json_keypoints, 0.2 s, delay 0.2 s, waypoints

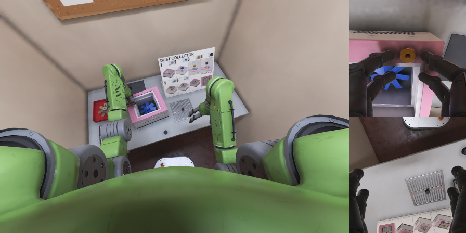R 347 -175 1032, 0 0 -100, 0 100 0, 126, tips 18 -74 147, 18 74 147, -18 74 147, -18 -74 147. L 543 284 933, -1 0 -100, 93 36 -1, 36, tips 19 26 147, 18 -26 146, -18 -26 146, -18 26 146. Base. Camera 93 -2 1624, 41 -2 -91, -5 -100 0
{"right": {"points": [347.2, -174.7, 1152.4, 347.0, -247.8, 1032.4, 347.0, -101.7, 1032.4], "thumb": [18.4, -73.8, 146.7], "index": [18.4, 73.7, 146.7], "middle": [-18.4, 73.7, 146.7], "ring": [-18.4, -73.7, 146.7]}, "left": {"points": [544.2, 284.4, 1052.7, 569.5, 294.1, 932.5, 517.4, 273.9, 933.0], "thumb": [18.6, 25.6, 146.7], "index": [18.4, -26.3, 146.4], "middle": [-18.4, -26.2, 146.2], "ring": [-18.4, 25.8, 146.1]}, "base": [0.0, 0.0, 0.000]}

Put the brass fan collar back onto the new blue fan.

{"right": {"points": [347.0, -175.4, 1152.3, 346.9, -248.4, 1032.2, 346.9, -102.3, 1032.3]}, "left": {"points": [543.6, 283.8, 1050.3, 566.3, 292.4, 930.2, 520.3, 274.2, 930.4], "thumb": [18.6, 19.7, 146.7], "index": [18.4, -21.3, 146.4], "middle": [-18.4, -21.2, 146.2], "ring": [-18.4, 20.8, 146.1]}}
